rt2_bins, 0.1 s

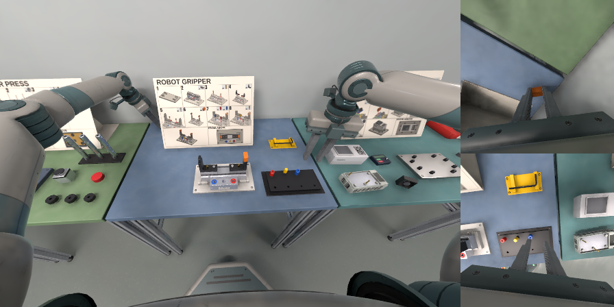R 472 -314 117, 0 0 -100, -26 -96 0, 33. L 828 338 18, 19 -24 -95, 78 62 0, 26. Base. Camera 135 -5 523, 67 -4 -74, -6 -100 0

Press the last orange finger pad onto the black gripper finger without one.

0 128 128 128 128 128 128 190 124 128 137 128 128 128 255 128 128 128
